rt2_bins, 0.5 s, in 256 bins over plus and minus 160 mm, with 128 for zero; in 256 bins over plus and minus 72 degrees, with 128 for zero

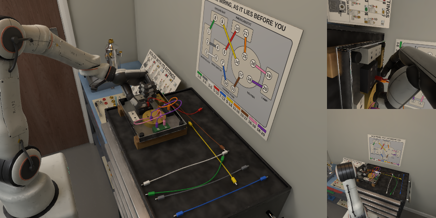R 566 189 83, 33 -73 -60, 91 42 0, 6, tips 25 46 155, 25 86 157, 9 62 104, -14 57 93, -30 56 84. Base. Camera 238 -651 740, 34 72 -60, 91 -42 0

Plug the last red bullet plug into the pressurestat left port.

0 127 133 154 130 129 127 240 127 126 128 128 130 128 128 128 128 128 128 128 128 128 128 128 128 128
